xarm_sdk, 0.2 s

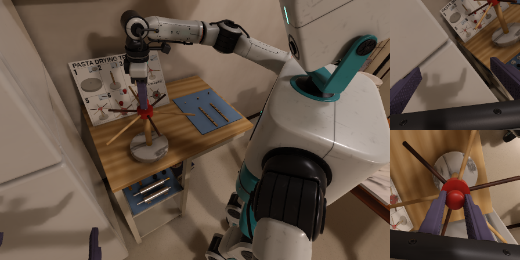R 540 17 267, 0 0 -100, -61 79 0, 32. L 383 460 317, 74 -58 -33, -67 -61 -43, 128. Base. Camera 143 439 716, 28 -64 -72, -88 -48 9
right.set_servo_cartesian([540.0, 16.8, 267.1, -179.9, 0.2, -142.4])
right.set_gripper_position(213)
left.set_servo_cartesian([382.6, 460.3, 317.3, -127.5, -57.0, -95.3])
left.set_gripper_position(850)
base.move(0.0, 0.0, 0.0)

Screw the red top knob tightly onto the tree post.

right.set_servo_cartesian([540.2, 16.8, 263.8, -179.9, 0.2, -142.4])
right.set_gripper_position(147)
